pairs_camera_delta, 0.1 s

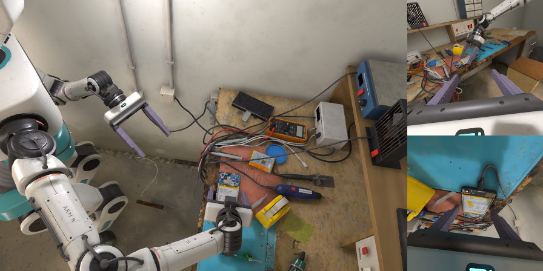R 80 193 941, 7 -19 98, -99 -16 4, 95. L -158 25 913, 66 75 6, -66 62 -43, 100. Camera 1677, 6 -52 -85

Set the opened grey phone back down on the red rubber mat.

R: position x=+0 y=-1 z=-2 rotation rx=-0.1 ry=-0.2 rz=+0.1 grip=+1 | L: position x=+0 y=+0 z=+0
